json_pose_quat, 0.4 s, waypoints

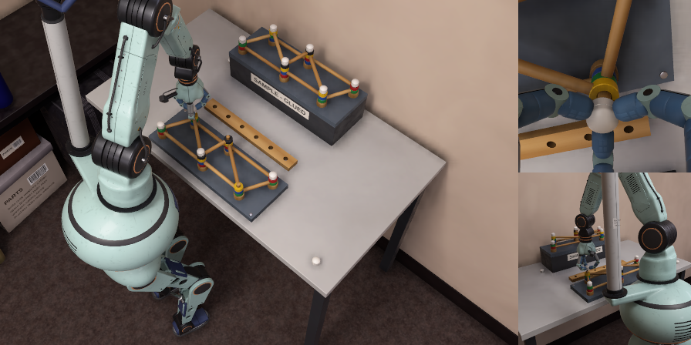R 273 203 100, 0 1 -100, 49 87 0, 18, tips 0 -18 131, 14 8 131, -15 7 132. Base. Camera -190 -947 1576, 29 47 -83, 84 -53 -1
{"arm": {"position": [0.273, 0.203, 0.100], "rotation": [0.002, -0.255, -0.967, -0.003], "gripper": 0.018, "thumb": [0.000, -0.018, 0.131], "index": [0.014, 0.008, 0.131], "middle": [-0.015, 0.007, 0.132]}, "base": [0.000, 0.000, 0.000]}

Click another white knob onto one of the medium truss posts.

{"arm": {"position": [0.272, 0.203, 0.098], "rotation": [-0.001, -0.255, -0.967, 0.000], "gripper": 0.003, "thumb": [0.000, -0.002, 0.119], "index": [-0.008, -0.006, 0.111], "middle": [0.009, -0.005, 0.110]}}
